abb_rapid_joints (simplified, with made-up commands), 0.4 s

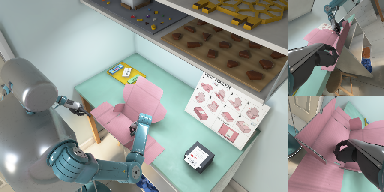R joints 39 17 -39 82 49 -82 -42, 466 -103 825, -6 -22 -97, 21 95 -23, 0, tips 32 78 94, 29 110 120, 5 41 64. L joints -22 16 23 123 69 -72 -61, 305 266 845, 18 -21 -96, -64 72 -27, 0, tips 32 -78 94, 28 -110 121, 5 -40 64. Torso joints 349. Base. Camera 4 -687 1962, 46 51 -73, 73 -69 -3
T_ROB_R: MoveAbsJ [38.7,16.6,-39.2,82.5,49.1,-82.3,-42.2], v10, fine, tool0;
T_ROB_R: g_MoveTo 0.0;
T_ROB_R: Set_thumb [32.5,78.4,94.0];
T_ROB_R: Set_index [28.5,110.1,120.4];
T_ROB_R: Set_middle [5.1,40.7,64.0];
T_ROB_L: MoveAbsJ [-22.5,15.6,22.5,122.6,69.3,-72.0,-61.4], v10, fine, tool0;
T_ROB_L: g_MoveTo 0.0;
T_ROB_L: Set_thumb [32.3,-78.0,94.4];
T_ROB_L: Set_index [28.4,-110.3,121.4];
T_ROB_L: Set_middle [5.1,-40.0,63.9];
Set_torso [349.4];
Set_base [0.0,0.0,0.0];

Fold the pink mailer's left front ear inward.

T_ROB_R: MoveAbsJ [39.2,16.1,-40.5,81.1,47.3,-82.9,-41.6], v20, fine, tool0;
T_ROB_R: Set_thumb [32.4,78.3,94.2];
T_ROB_R: Set_index [27.4,102.1,124.0];
T_ROB_L: MoveAbsJ [-11.7,14.7,11.8,120.3,56.8,-74.1,-52.8], v150, fine, tool0;
T_ROB_L: Set_thumb [32.3,-77.7,94.8];
T_ROB_L: Set_middle [5.1,-40.0,63.8];
Set_torso [348.3];
Set_base [-0.1,0.0,0.0];
